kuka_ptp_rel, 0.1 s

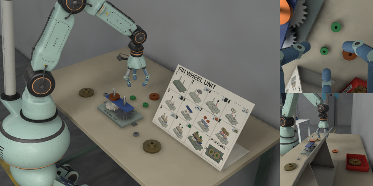R joints 15 14 109 3 50 -17, 414 -112 979, -2 1 -100, 100 0 -2, 65, tips 0 -40 146, 35 20 146, -35 21 147. Torso joints 254. Base. Camera -530 -1317 1883, 53 66 -54, 78 -62 1

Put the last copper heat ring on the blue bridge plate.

PTP_REL {A1 -0.33, A2 4.18, A3 -4.53, A4 -0.08, A5 0.34, A6 0.39}
GRIP(65.0)
